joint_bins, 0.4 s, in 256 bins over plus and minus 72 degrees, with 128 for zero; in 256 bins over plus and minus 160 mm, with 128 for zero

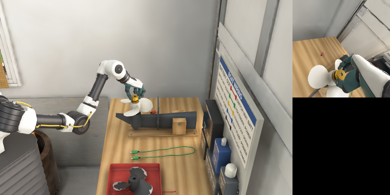R joints 55 10 83 -10 -102 22, 618 -350 1044, 0 1 -100, 84 -54 -1, 29, tips 15 27 124, 25 70 125, 5 71 125, -10 42 56, -22 42 51. Torso joints 322. Base. Camera -477 -1125 1872, 71 46 -53, 54 -84 -1

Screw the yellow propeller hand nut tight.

143 118 92 90 117 191 37 128 126 130 128 129 128 128 128 128 128 129 127 128 128 128 128 128 128 128
